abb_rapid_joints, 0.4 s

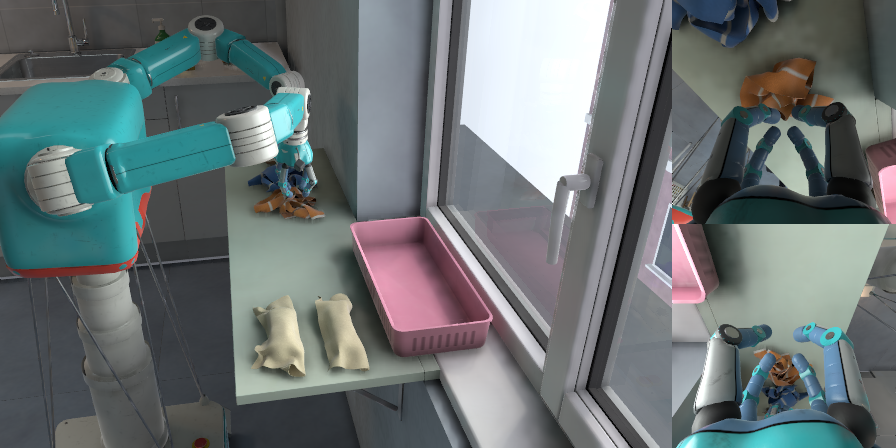R joints 102 22 -83 76 104 -79 -62, 470 30 164, 0 8 -100, -71 71 6, 36, tips 0 -27 122, 23 0 122, 0 23 122, -23 0 122. L joints 100 63 -101 100 -75 71 69, 481 266 133, -1 1 -100, 95 30 0, 22, tips 0 21 121, 15 0 120, 0 -15 120, -15 0 120. Torso joints 384. Base. Camera 335 -1285 768, 15 87 -47, 98 -18 -1
T_ROB_R: MoveAbsJ [102.0,22.2,-82.8,76.0,103.7,-79.0,-62.0], vmax, fine, tool0;
T_ROB_R: g_MoveTo 36.5;
T_ROB_R: Set_thumb [0.0,-26.8,122.2];
T_ROB_R: Set_index [22.7,0.0,121.9];
T_ROB_R: Set_middle [0.0,23.0,121.6];
T_ROB_R: Set_ring [-22.8,0.0,121.8];
T_ROB_L: MoveAbsJ [100.1,63.3,-100.6,99.9,-75.2,71.2,69.1], vmax, fine, tool0;
T_ROB_L: g_MoveTo 21.9;
T_ROB_L: Set_thumb [0.0,20.6,120.8];
T_ROB_L: Set_index [14.6,0.0,119.8];
T_ROB_L: Set_middle [0.0,-14.7,119.8];
T_ROB_L: Set_ring [-14.7,0.0,119.9];
Set_torso [384.1];
Set_base [0.0,0.0,0.0];

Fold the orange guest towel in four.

T_ROB_R: MoveAbsJ [101.6,23.8,-82.9,77.9,103.4,-78.8,-61.7], vmax, fine, tool0;
T_ROB_R: g_MoveTo 42.3;
T_ROB_R: Set_thumb [0.0,-27.3,122.9];
T_ROB_R: Set_index [27.9,0.0,123.4];
T_ROB_R: Set_middle [0.0,28.0,123.1];
T_ROB_R: Set_ring [-28.0,0.0,123.4];
T_ROB_L: MoveAbsJ [99.7,61.1,-101.7,98.9,-74.9,68.9,62.9], vmax, fine, tool0;
T_ROB_L: g_MoveTo 34.3;
T_ROB_L: Set_thumb [0.0,24.2,123.1];
T_ROB_L: Set_index [24.0,0.0,123.4];
T_ROB_L: Set_middle [0.0,-24.1,123.5];
T_ROB_L: Set_ring [-24.0,0.0,123.3];
Set_torso [383.1];
Set_base [-0.1,0.0,0.0];
